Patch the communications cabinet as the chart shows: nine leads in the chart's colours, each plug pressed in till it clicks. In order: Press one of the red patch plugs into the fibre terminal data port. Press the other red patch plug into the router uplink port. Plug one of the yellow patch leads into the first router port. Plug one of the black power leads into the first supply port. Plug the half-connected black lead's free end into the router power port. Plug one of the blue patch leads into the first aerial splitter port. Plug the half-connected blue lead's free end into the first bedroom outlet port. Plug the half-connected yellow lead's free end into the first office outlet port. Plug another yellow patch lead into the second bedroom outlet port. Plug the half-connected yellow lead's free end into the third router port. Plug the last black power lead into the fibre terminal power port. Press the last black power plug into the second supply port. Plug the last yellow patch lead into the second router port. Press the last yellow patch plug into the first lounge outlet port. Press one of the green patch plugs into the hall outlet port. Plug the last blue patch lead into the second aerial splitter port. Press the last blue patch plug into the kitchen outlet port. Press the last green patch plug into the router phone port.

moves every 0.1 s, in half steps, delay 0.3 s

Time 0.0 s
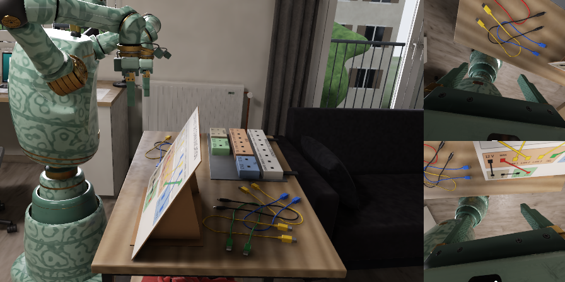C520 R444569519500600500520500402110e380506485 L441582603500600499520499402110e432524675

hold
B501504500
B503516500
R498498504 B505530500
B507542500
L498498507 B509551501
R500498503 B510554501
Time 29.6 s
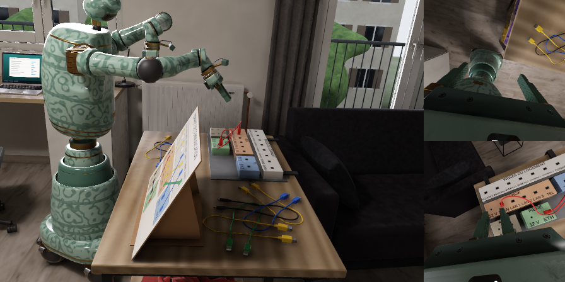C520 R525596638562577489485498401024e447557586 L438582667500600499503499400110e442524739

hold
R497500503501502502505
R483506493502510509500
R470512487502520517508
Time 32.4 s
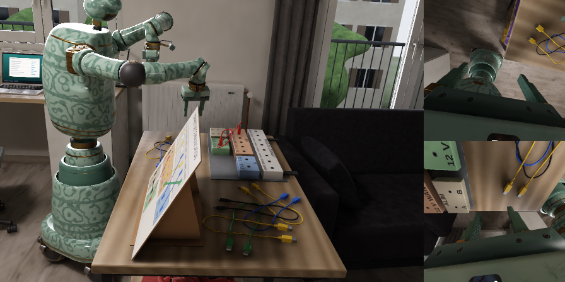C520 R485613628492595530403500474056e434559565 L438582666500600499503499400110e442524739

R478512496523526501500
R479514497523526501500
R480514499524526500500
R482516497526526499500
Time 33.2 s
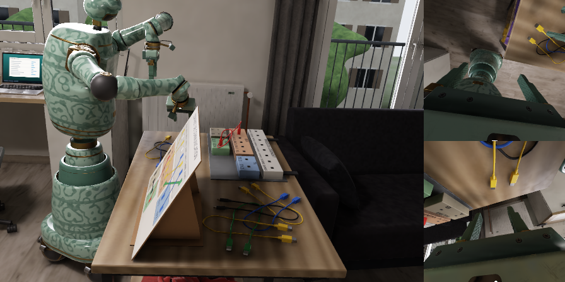C520 R476619627509578562401500515056e413568549 L438582666500600499503499400110e442524739

R496528498516520494500
R497530500512512495500
R499520498506506498500
R499506498503502500500
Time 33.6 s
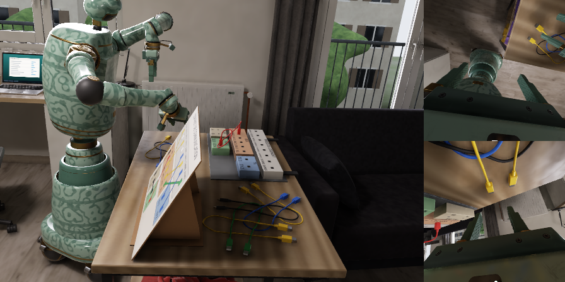C520 R474625626525567570406500533056e404570546 L438582666500600499503499400110e442524739

hold
hold
R498518501500494500468
R498536501500488500500
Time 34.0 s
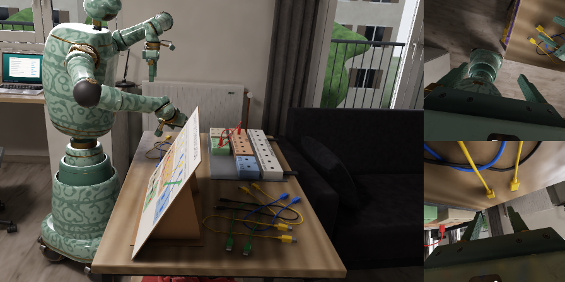C520 R474628626527564572407500536056e403571545 L438582666500600499503499400110e442524739

R498538501
R501534502
R500528500
R500522500
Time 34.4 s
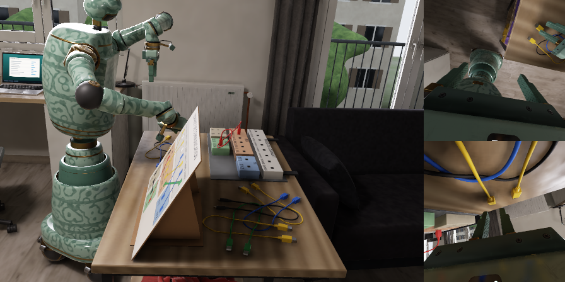C520 R474634626523564573405499531024e405574547 L438582666500600499503499400110e442524739

R500514500
R498508501
hold
hold
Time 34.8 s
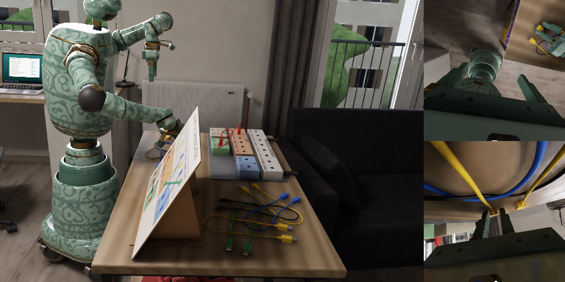C520 R474639626523564573405499531024e406576548 L438582666500600499503499400110e442524739

R499502498500500500476
hold
hold
R498502501498500501500
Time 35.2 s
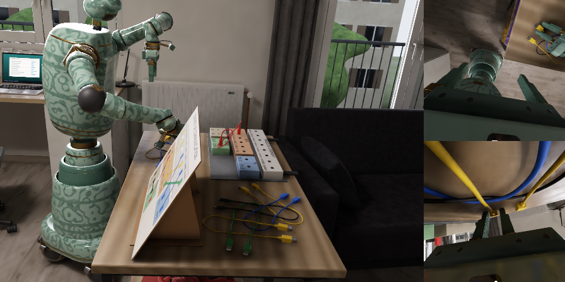C520 R474639626524564573405500531014e406577548 L438582666500600499503499400110e442524739

hold
hold
R496480501496494501500
R496458501491488502500
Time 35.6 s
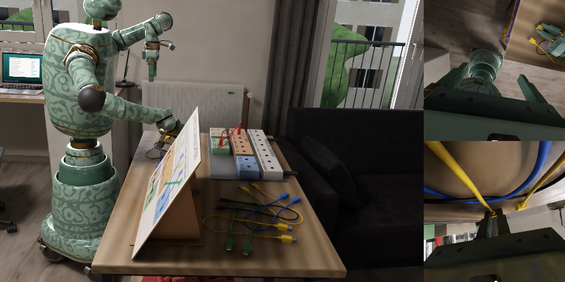C520 R474639626524564573405500531014e406577548 L438582666500600499503499400110e442524739

R496450501484480503500
R494454500480474504500
R499456498480470504500
R502458496479470503500
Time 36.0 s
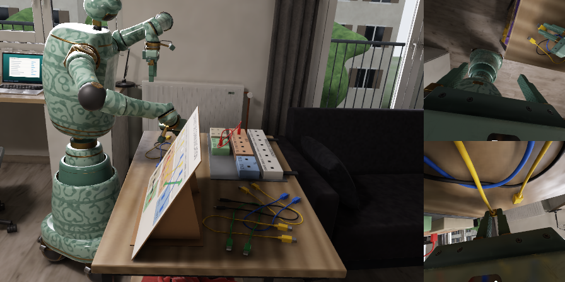C520 R474632626517569570403500523014e407573548 L438582666500600499503499400110e442524739

R507458496477470501500
R513460497477472501500
R520464496477472499500
R524468495476470497500
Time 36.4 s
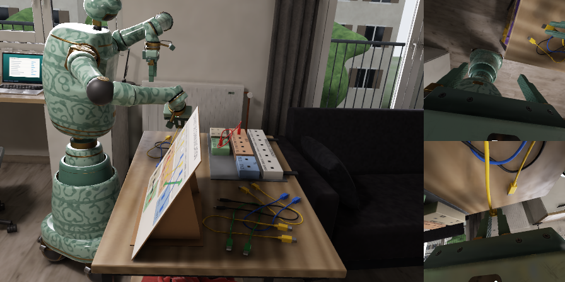C520 R474623625500580560400500500014e415569551 L438582666500600499503499400110e442524739

R529470493478470496500
R533472495478472496500
R536474495478472493500
R537476494479470492500
